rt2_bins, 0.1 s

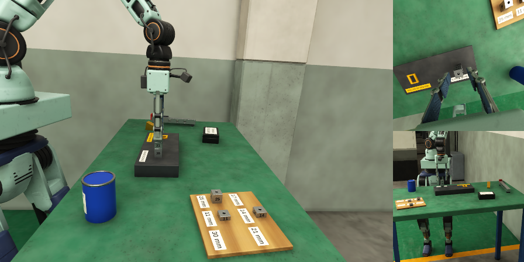R 423 127 126, 0 0 -100, 25 -97 0, 50. Base. Camera 653 -549 343, -16 94 -29, 98 18 6

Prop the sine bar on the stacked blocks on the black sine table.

0 127 141 135 128 128 128 163 128 128 128
